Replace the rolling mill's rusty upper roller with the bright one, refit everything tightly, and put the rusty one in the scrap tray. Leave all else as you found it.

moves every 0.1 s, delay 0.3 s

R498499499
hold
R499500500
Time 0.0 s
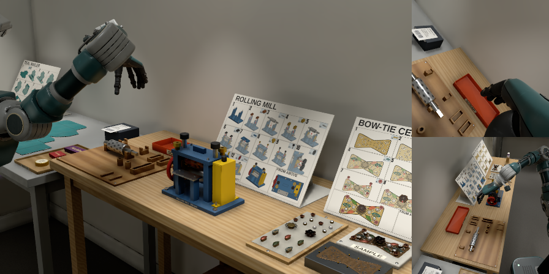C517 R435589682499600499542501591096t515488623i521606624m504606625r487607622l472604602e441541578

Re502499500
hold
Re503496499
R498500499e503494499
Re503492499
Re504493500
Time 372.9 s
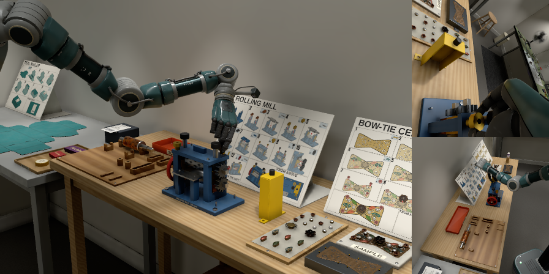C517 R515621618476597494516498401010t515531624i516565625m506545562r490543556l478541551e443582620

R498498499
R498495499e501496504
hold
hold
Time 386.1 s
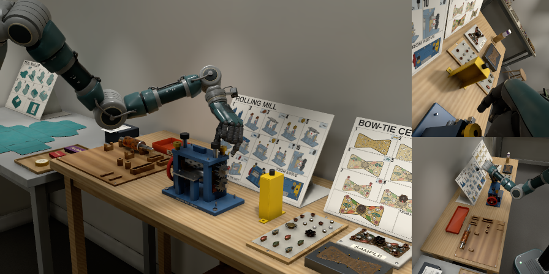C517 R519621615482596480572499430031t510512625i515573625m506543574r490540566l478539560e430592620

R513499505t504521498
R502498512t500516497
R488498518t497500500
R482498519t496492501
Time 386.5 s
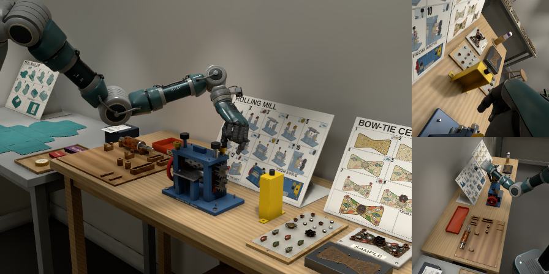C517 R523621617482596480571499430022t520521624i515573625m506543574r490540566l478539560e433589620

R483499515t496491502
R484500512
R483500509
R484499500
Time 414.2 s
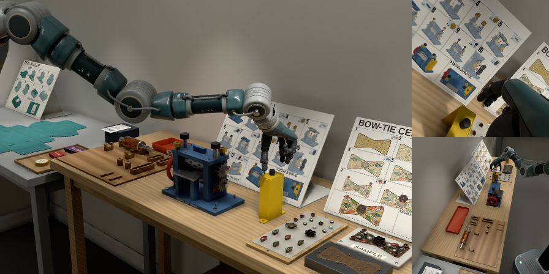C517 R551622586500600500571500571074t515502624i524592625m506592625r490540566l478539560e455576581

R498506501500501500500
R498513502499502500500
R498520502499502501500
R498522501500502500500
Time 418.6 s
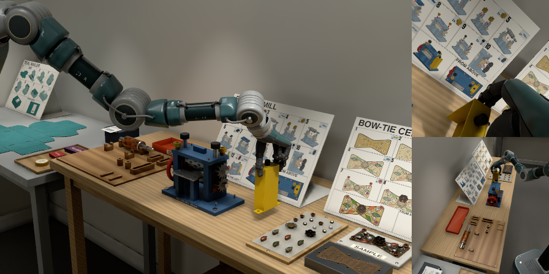C517 R546626589501600499573500569056t515508624i524579625m506579625r490541557l478542551e451582583

R464500516
R468500516500499500500
R473500515
R480500514
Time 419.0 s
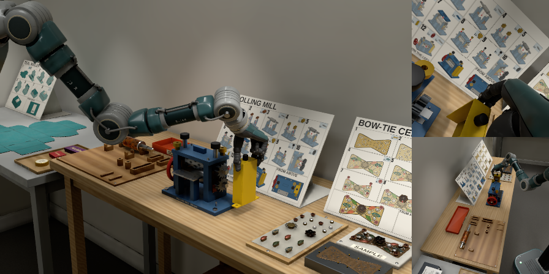C517 R531626596500600499571501570056t515508624i524579625m506579625r490542556l478542551e438594589

R484500513
R486499513
R489499510
hold
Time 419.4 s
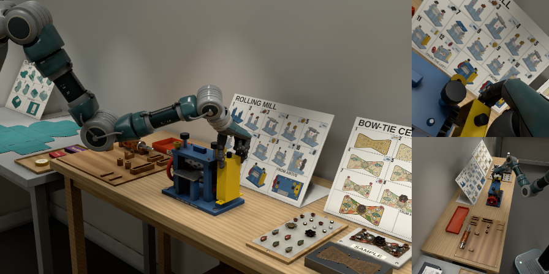C517 R521626603501600499571500571056t515508624i524579625m506579625r490542556l478542551e428600593

hold
hold
hold
hold
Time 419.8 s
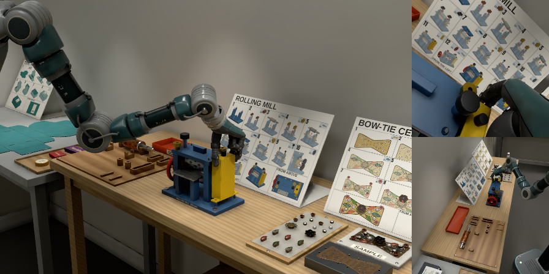C517 R518626606500600499571501571056t515508624i524579625m506579625r490542556l478542551e425602596

R499499499
hold
hold
hold
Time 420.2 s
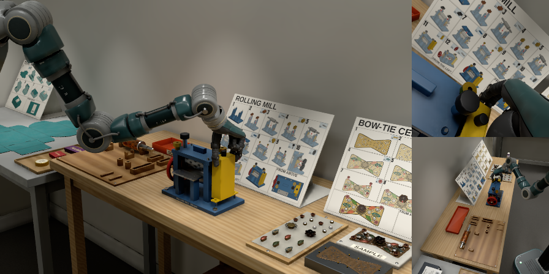C517 R518626606500600499571501571056t515508624i524579625m506579625r490542556l478542551e425602595

R500499499500501500500t500525497r500501499
R501501499500503500500
R501502499500503500500
R499504500500502500500
R499504500
R498504500
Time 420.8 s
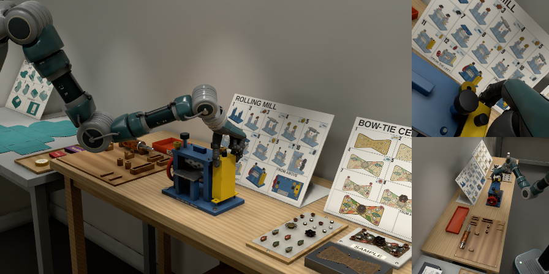C517 R518627606500600499572501569056t515508624i524579625m506579625r490543556l478542551e425602596

R499504499
R499505499
R499503499
hold
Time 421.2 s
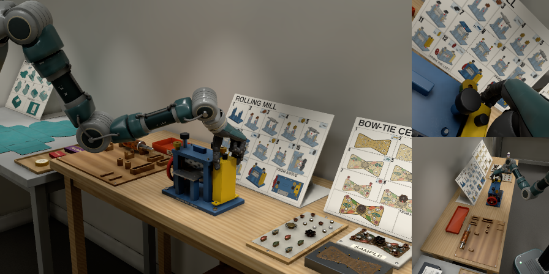C517 R518629606500600499573501568056t515508624i524579625m506579625r490543556l478542551e424602596

R498500500
hold
hold
Rt501513500i500494500m500494499
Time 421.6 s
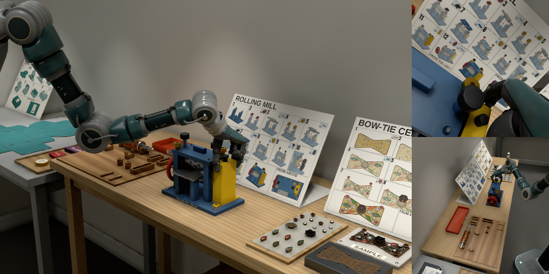C517 R519631606500600499573501568056t515508624i524579625m506579625r490543556l478542551e424602596

R499500499t501500500i500500501m500499500
Rt500499500i500501500m500501500
Rt500499500i500502500m500502500
Rt499499500i500502499m500502500
Rt500498500i500503500m500503500
Rt500494500i500510500m500510500r500499504l500499503
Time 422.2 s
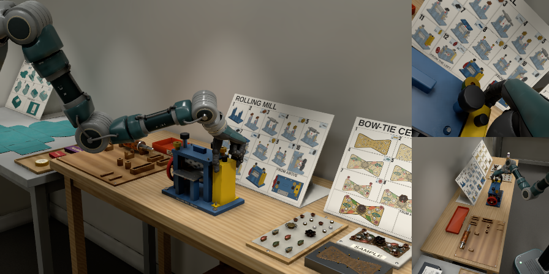C517 R518631606500600499573501568060t515505624i524580626m506580625r490543556l478542551e424602596

Rt500496500r500499503
Rt500499500r500498506l501498506
Rt500502500r500499504
R499496500r500500504l500500503
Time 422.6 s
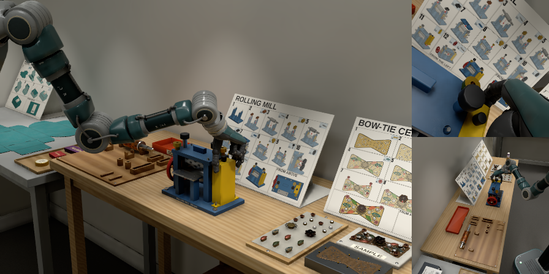C517 R518631606500600499573501568068t515502624i524585626m506585625r490542557l478541552e424602596

R499491500r500500502l500500502
R499484500r500500502l500500502e507496503
R499479499r500500502e508495504
R499478499r500500502
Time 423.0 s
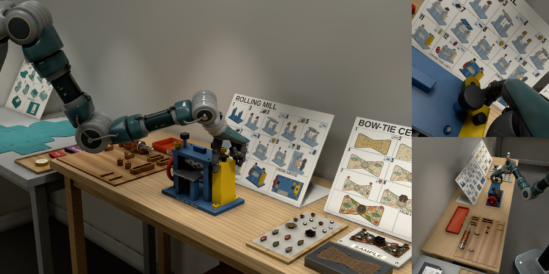C517 R518630606500600499573501568074t515502624i524591625m506591625r490541563l479539557e424602596

R499481499
R498487500r500499501
R498494500
hold
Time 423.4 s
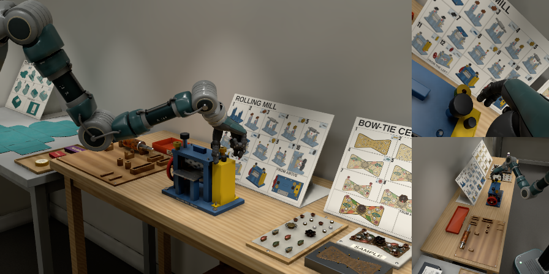C517 R519623606500600499573501568074t515502624i524591625m506591625r490541565l478539559e426601597

R499499499
hold
R499494499t500506500i500495500m500494500
R499484499t500511500i500489500m500489500
R496475505t500512500i500489500m500488500
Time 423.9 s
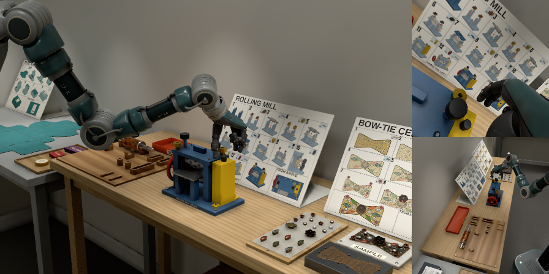C517 R518620606500600499573501568074t515502624i524591625m506591625r490540566l478539559e427601597

R489471514t500505500i500498500m500498500r500500499
R480477526501500500500t500499500i500499500m500499500r500501500
R473488537t500499500i500499500m500499500r500501500
R469497543501499499500t501509499i499493499m500493499r500500499l501500499
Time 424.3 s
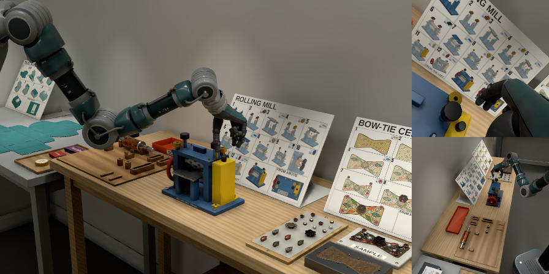C517 R518614606500600499573501568055t515511624i524581625m506581625r490540566l478539559e429600597

R468500545t500502500i500498500m500498500r500499500l501500500
R468500545t500504500i500498500m500498500e474505524
R468499544t500498500i500502500m500502500r500500501
R468499544501499500500t500499500i500501500m500501500
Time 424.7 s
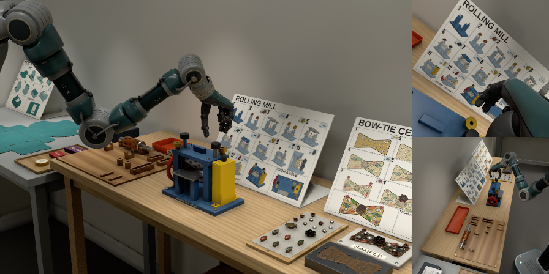C517 R508608621501600500573499568049t515514624i524578625m506579625r490541566l479539559e422602604

R467499544
R467499544
R468500544
R468502544501499499500
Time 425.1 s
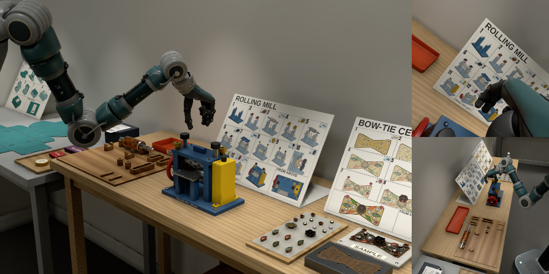C517 R495608640501600500572499569047t515516624i524578625m506578625r490540566l479539559e410604613

R469505544e480502502
R469509543e490507487
R469513541501500499500e498508479
R470515541e503507479
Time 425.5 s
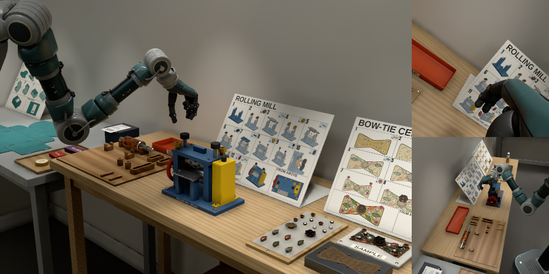C517 R481608660502600501572498570048t515515624i524578625m506578625r490540566l479539559e399604620

R470517542e509505482
R469518542501499500500e513502487
R470518542502499500500e515500491
R470518542e518498496
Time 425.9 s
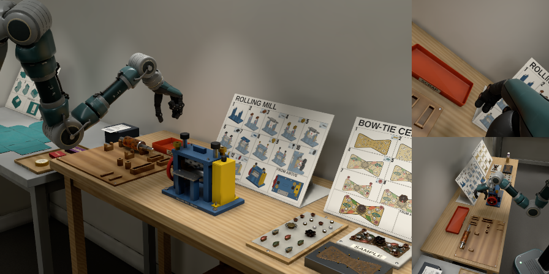C517 R468614678503600501572497570048t515515624i524578625m506578625r490540566l479539559e396607614

R469518542502499500500e520496502
R469518542501499499500e521493508
R470518541e518491514
R470518541e513489520
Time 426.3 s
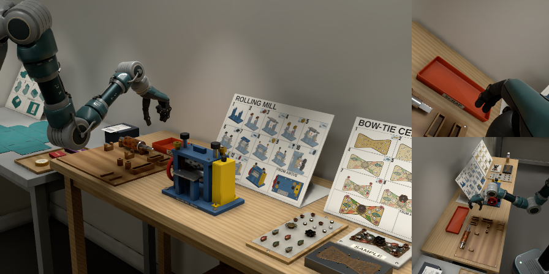C517 R456622696504600502571496570048t515515624i524578625m506578625r490540566l479539559e402607610

R470517542502499500500e504489525
R471519539e501489526
R474523534e501489525
R481524524e505489519
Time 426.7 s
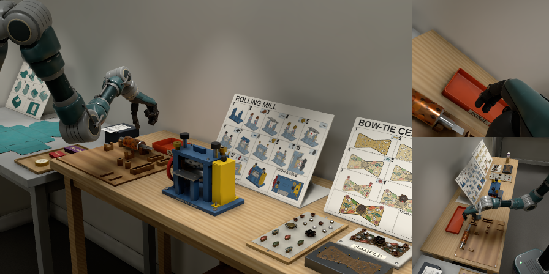C517 R443631714505600502571495571048t515515624i524578625m506578625r490540566l479539559e409603616

R490524513e505493510
R496518503e502497503
R498508499501500500500
hold
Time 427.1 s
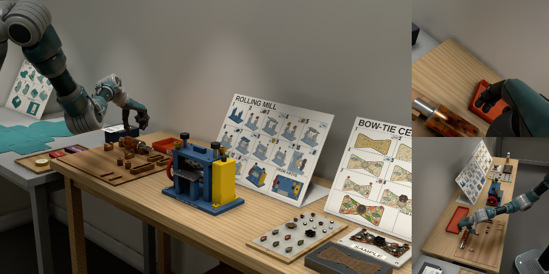C517 R433641729505600503570494571048t515515624i524578625m506578625r490540566l479539559e410599626

hold
hold
R500505499
R501511499
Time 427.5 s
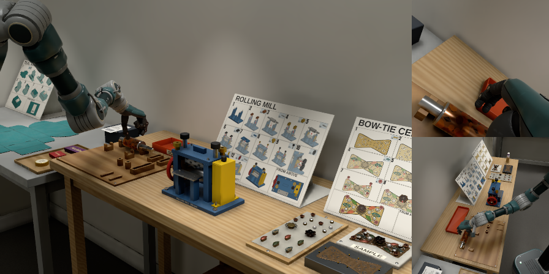C517 R432646730505600504570494571048t515515624i524578625m506578625r490540566l479539559e410598626

R501516498
R500517498
R500516498500500499500
R500513498
